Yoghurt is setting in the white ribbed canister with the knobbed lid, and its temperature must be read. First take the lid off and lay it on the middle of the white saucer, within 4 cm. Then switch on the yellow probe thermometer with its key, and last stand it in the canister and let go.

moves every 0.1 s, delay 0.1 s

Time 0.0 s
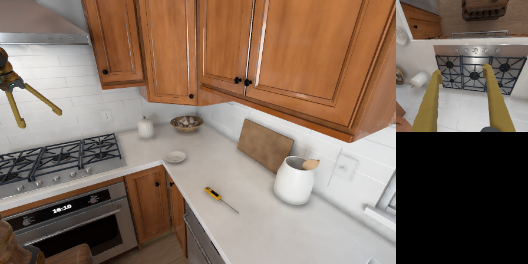C525 R299587471505595530419522446140

hold
R503499503501500500500
R508498506502500500500
R518495513504501500500
R529492522507501500500
R539491528510500499500
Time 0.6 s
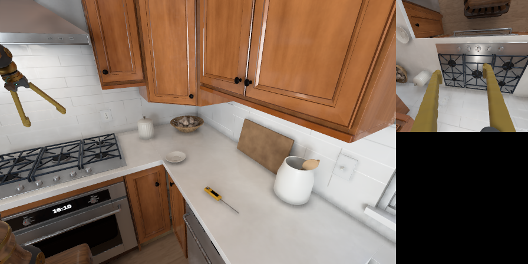C525 R305586475505594534418523447140

R545491530511499497500
R548492530511499494500
R549494529511498492500
R549495528511497490500
R550496528510497488500
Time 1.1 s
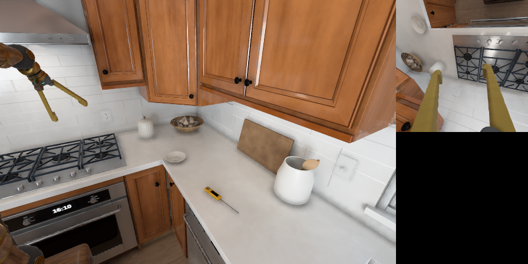C525 R329582490509586550422537449140

R551497528508496486500
R551500527507496484500
R551501526506495483500
R550502526504494483500
R550504527502494482500
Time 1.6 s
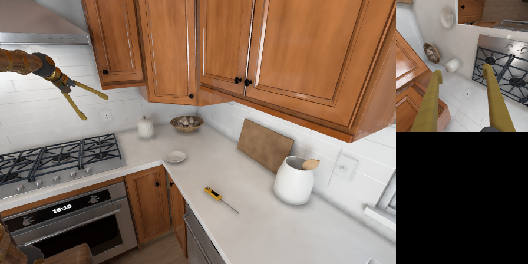C525 R356582505523576561439560448140

R550505527501494481500
R548507527501493481500
R546508527499492481500
R545509527498492481500
R543511528497493482460
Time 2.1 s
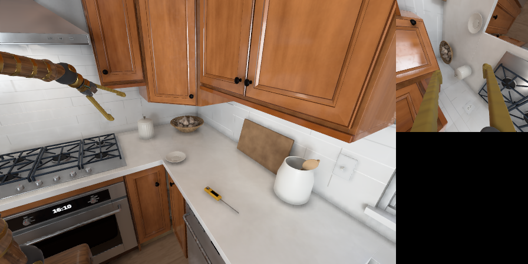C525 R381585520536567565469574440140

R540513528496492482460
R538514530495492482460
R534516531495491483500
R531517533494491483460
R527517535494490484460
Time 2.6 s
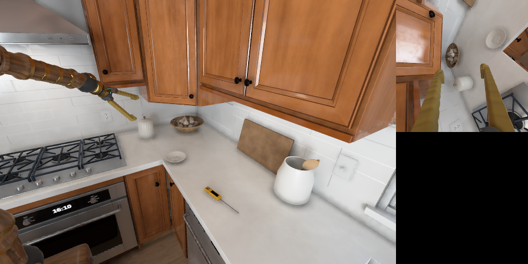C525 R401593535545561565502573431121

R523519537493490485460
R517520538493490485460
R512522539493489485461
R506521540493488486500
R500521540493488486500
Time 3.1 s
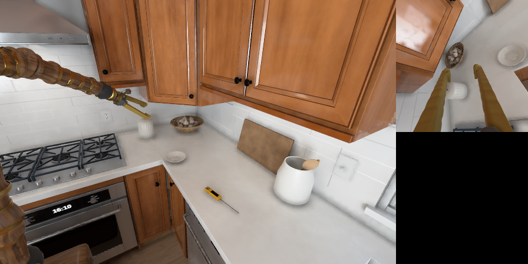C525 R410602553548558566531559426081

R494521541494488486500
R489520541494488487500
R485520541494487487500
R481519541494487487500
R476520541495488487500
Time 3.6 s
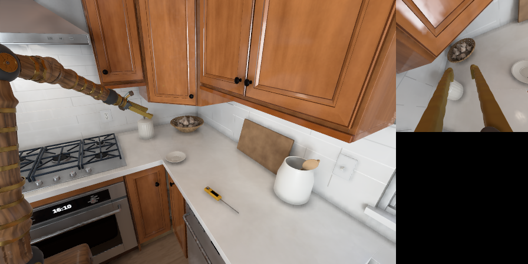C525 R407614575547556569559538429060

R472519541495488487500
R469517541496488487500
R467517540496489487500
R465516539497491488500
R466515537498492488500
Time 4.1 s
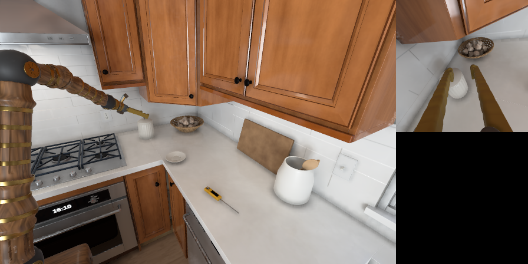C525 R390625599545552573581511442060

R470511531499493491500
R479507521500496494500
R489503511501498497500
R495501504
hold
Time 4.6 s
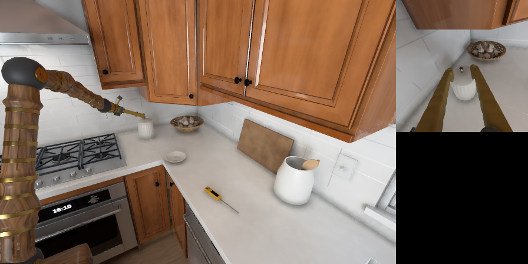C525 R378630611546547575585500448060

R500499500500499500500
hold
hold
R500500500500500500486
R502502504
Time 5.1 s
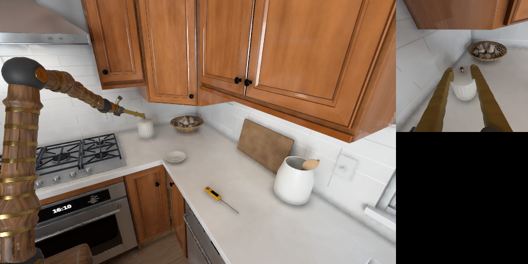C525 R378630611545547576586500449060

R505505510
R509510517
R512513522
R513512522
R511510518501500500460
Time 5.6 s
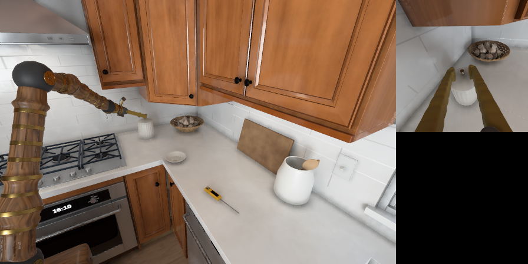C525 R382634619545548575586500449046

R507506512501500500460
R504504506500500500460
R502500503500500499466
R500499501
hold
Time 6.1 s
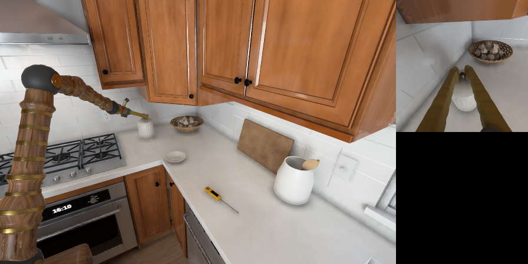C525 R385637624546547575586500448020

hold
hold
R500496500
R501492499
R505484493
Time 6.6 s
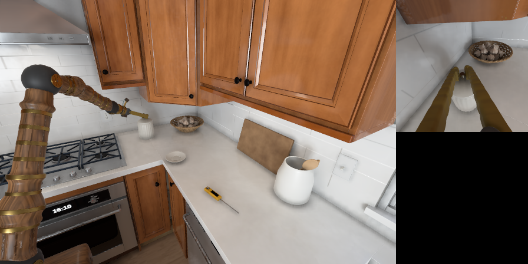C525 R385636624546547576586500449019

R511478485
R520480474
R528488465
R532497460500502500500
R533502457
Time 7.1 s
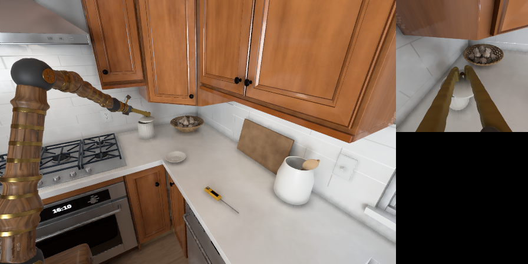C525 R395628611545547576586500449019

R535507457499504500500
R534508457499504501500
R534510457499505500500
R535511457499505500500
R534512458499506500500
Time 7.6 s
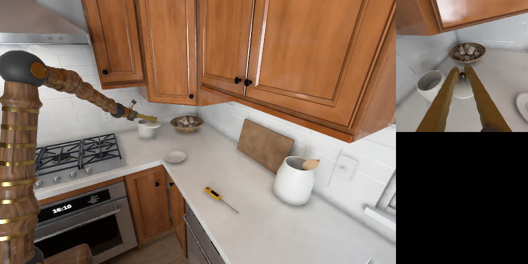C525 R413632589549547573583500444019

R534514459499506500500
R534515459499507500500
R535516459500507500500
R534517459500508500500
R534519460499508500500
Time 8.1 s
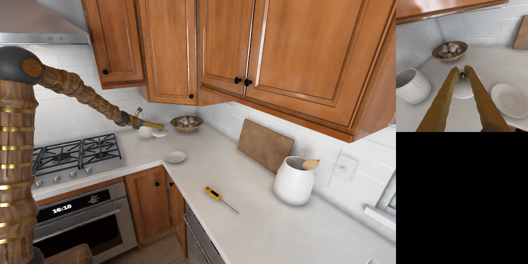C525 R431640566556547568577501436019

R534520461499509500500
R534522462499509500500
R534523461499509499500
R533523462499509499500
R532522462500509500500
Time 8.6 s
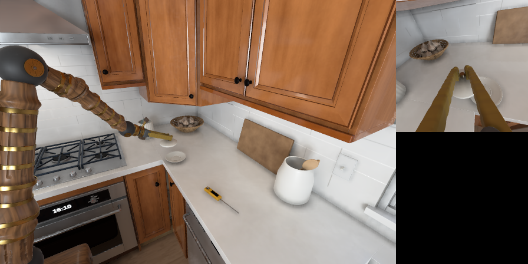C525 R447650548564547561568500427019

R530521464500509500500
R523516473499508500500
R515510483499506500500
R507505492
R502501497
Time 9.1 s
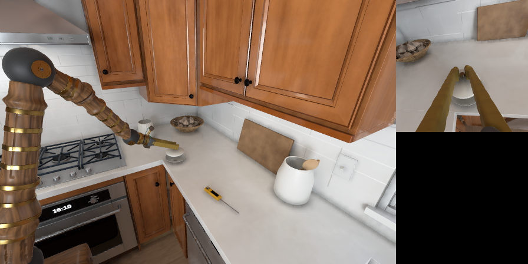C525 R461660531572547551558500419019

hold
R500499500
hold
hold
R500505500
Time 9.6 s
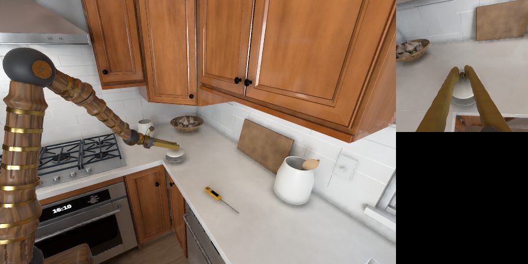C525 R461660531572547551558500418019

R500511501
R500517501
R500520500
R500516500
R500508500500500500525
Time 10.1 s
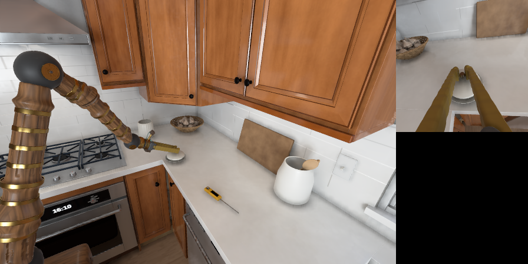C525 R462668531572547551558500418019

R500503500
hold
hold
hold
hold
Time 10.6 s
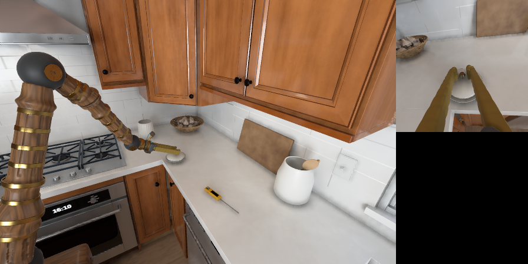C525 R462669531572547551558500418035

hold
hold
hold
hold
R497496498
R493492494
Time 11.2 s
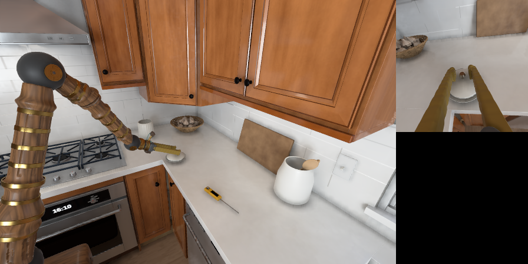C525 R462669531572547551558500418044

R490484485500502500500
R491478476500504501500
R499480465499507503500
R510485457498510504500
R521491453498513505500
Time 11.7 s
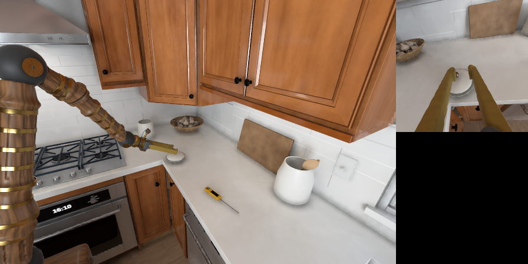C525 R459661519574549546552501414044

R527495452498514505500
R531498452497515506500
R533501453497515506460
R534502454497515506460
R535503455498515506460
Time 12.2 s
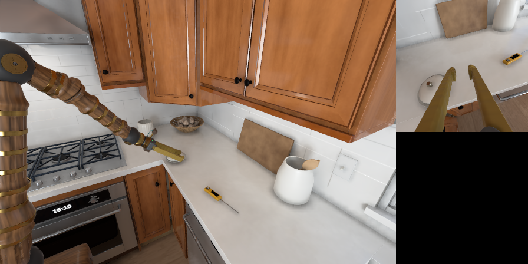C525 R474659494577558526530503405044

R536504456498515506500
R536505457498515506500
R537506457498515506460
R538506458498515507464
R538507458498515507500
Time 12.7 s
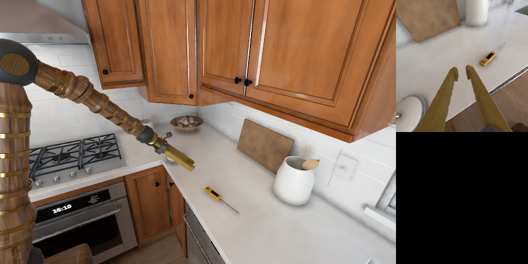C525 R493661471573568505505503400023

R538508459498514507500
R537508460498513507500
R535506463499512506500
R526504471500510505500
R516503481500507503500
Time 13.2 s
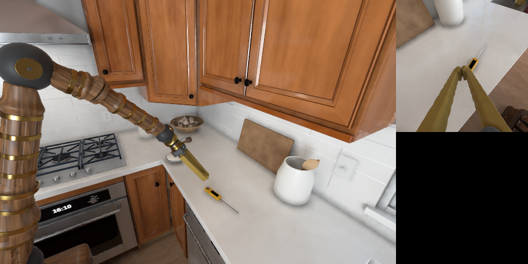C525 R512665450563577489482501402000

R508501491
R503501496499501500500
R501500499
hold
hold
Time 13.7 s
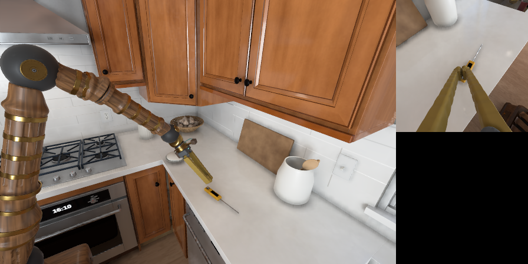C525 R515666447560579487478500402000

hold
R501504500
R502510500
R503518500
R503522500
R502521499
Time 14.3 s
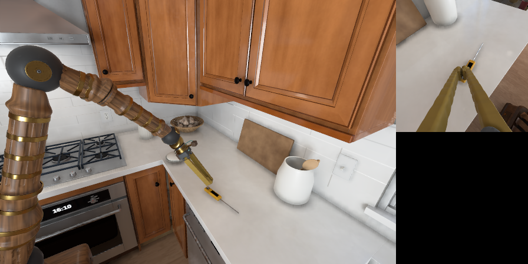C525 R516670447560578486478500402000

R501515499
R501509500
R500505500
R500500500
R500496500500501500540
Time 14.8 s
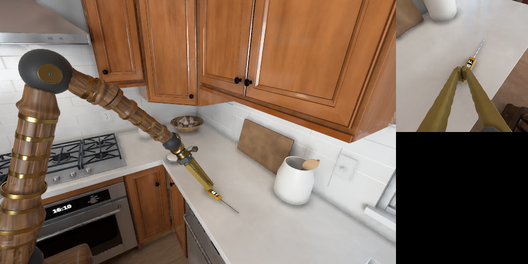C525 R516677447561578486478500402000

R500489500500504500540
R501484500500507500540
R501484499500512500540
R501488497500516500540
R502491496500517500540
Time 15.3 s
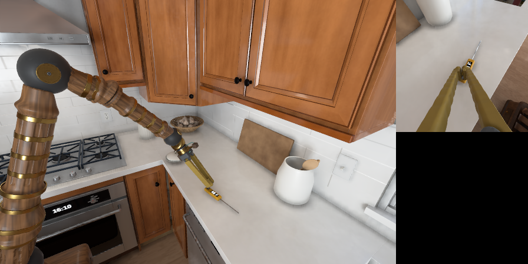C525 R516672447559578482471500404001

R503493495500518500540
R503496493500518500537
R503499493500518500500
R504501493499518500500
R504502494499516500500
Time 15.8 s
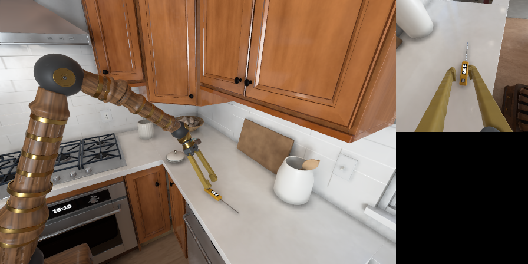C525 R518668443549579463439501420048

R503503495499512500500
R501502497499508500500
R501501499500504500500
hold
hold
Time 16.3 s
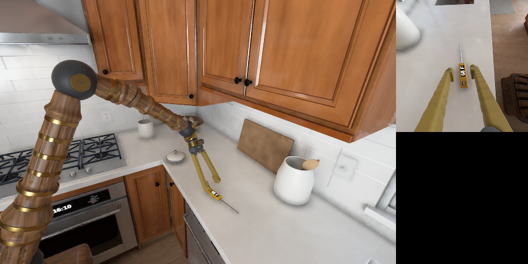C525 R519669442541579454425500434058

hold
R500504499500501500496
R500509499
R500515499
R500519500
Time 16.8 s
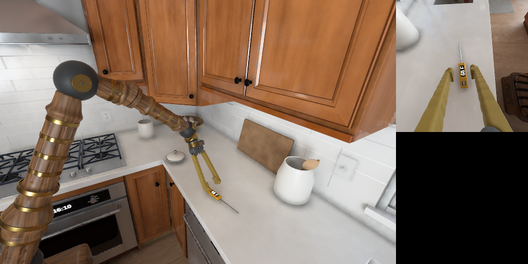C525 R519671441540579454424500435058

R500520500
R500516500500500500460
R500510500500500500460
R500505500500500500460
R500502500500500500460
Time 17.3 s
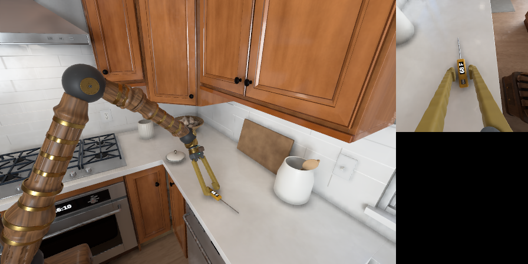C525 R519680441540579453424500435042

R500501500500500500467
hold
hold
R499497500
R498491502501500500500
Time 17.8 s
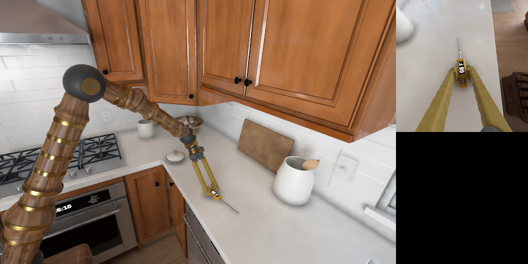C525 R519680441540579453424500435031

R494481507504501501500
R487473514507501502500
R478470523510501502500
R471471530512501503500
R467475535513500505500
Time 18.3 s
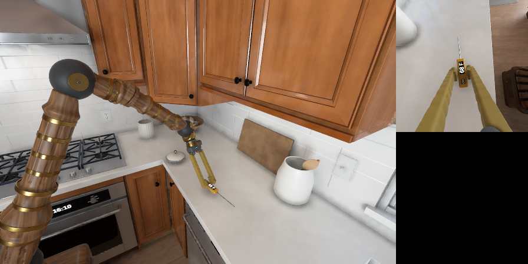C525 R514670447539583460424505436031

R465478537513500506500
R464480538514500506500
R464481538514499506500
R464480539514499506500
R463481539514499507500
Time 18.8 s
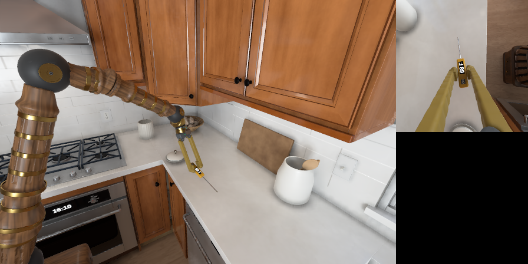C525 R495658467532593481423514438031

R463481539515499507500
R463482539515499507500
R463481539514499507500
R464482539514498507500
R464481539514498507500
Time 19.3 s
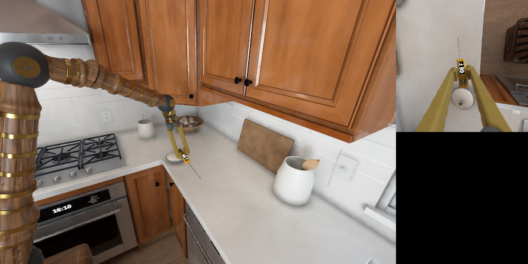C525 R476649488522597504422520441031

R464481539515499508500
R464481539514499508500
R463480539514499507500
R463480539514499507500
R464480539514499508500
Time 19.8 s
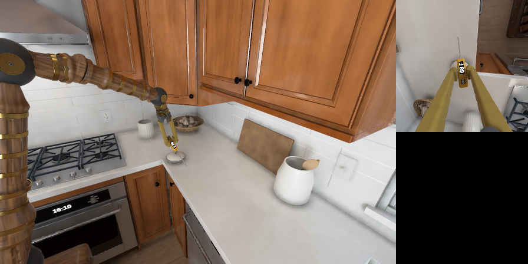C525 R456638508511596527421525445031

R464480539514499508500
R463480539514499508500
R464479539514499508500
R464479539514499508500
R464479539513500507500
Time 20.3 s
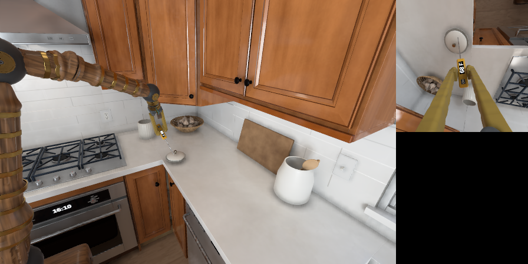C525 R437628529499587549418527450031

R464479538513500507500
R464479539513500508500
R464480539512500508500
R464480539512500508500
R465479538512501508500
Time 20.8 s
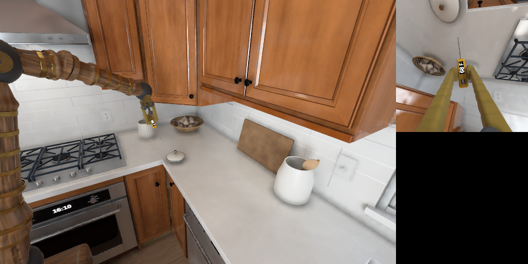C525 R419618548491576564415527456031

R465479538512501508500
R464479539511501508500
R464479539511501508500
R464480538510501508500
R465481537510502508500
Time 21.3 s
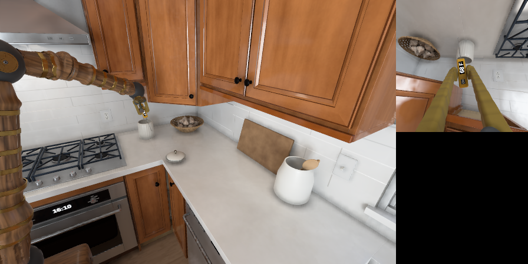C525 R398606570483559579410523463031

R467483535509502507500
R475487527507501506500
R485491517505501504500
R492495509
hold
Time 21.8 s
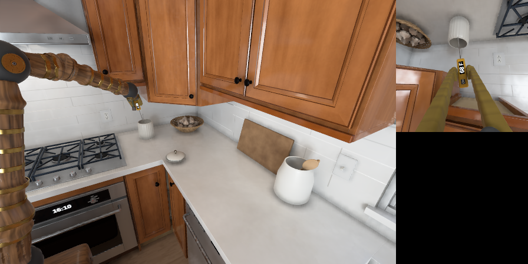C525 R384598586480547586407517468031

hold
hold
R498500507
R495501517
R491505529
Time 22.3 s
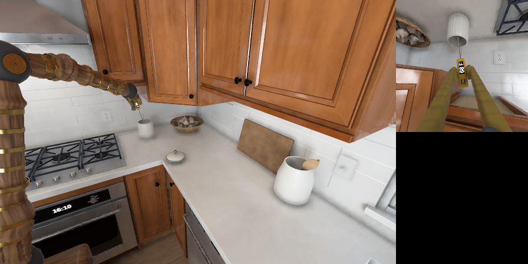C525 R383598587480546586407517469031

R489509537500500501500
R494519537499500503500
R503530530498500504500
R510541521496499505500
R514547513495499505500
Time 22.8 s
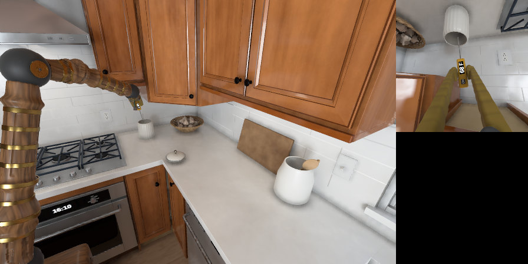C525 R380604603479548585406514468031

R515549508495500506500
R513546505495500505500
R510540502496500504500
R508532499497500502500
R506524498498500501500
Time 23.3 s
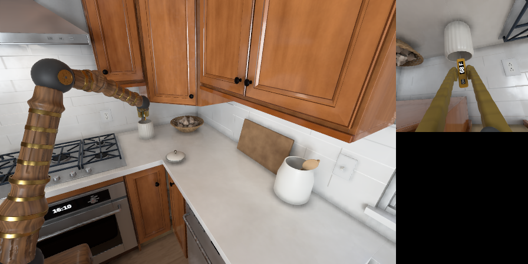C525 R387630609472553580406502467031

R504517498
R502511499
R501507500500500500525
hold
hold
